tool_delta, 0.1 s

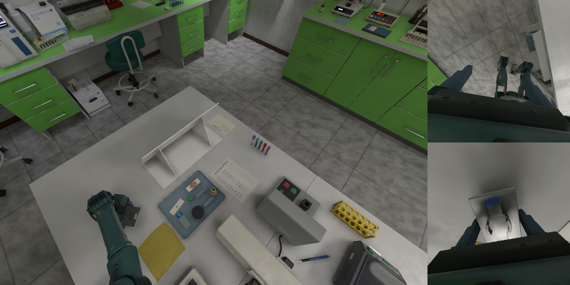R -368 814 158, 0 100 -1, 13 1 99, 80. L -936 547 -28, 0 100 0, 99 0 10, 110. Base. Camera 860, 1 84 55, 100 -1 0

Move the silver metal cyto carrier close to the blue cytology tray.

R496507512499500499487 L499499500500500500500 B500500500
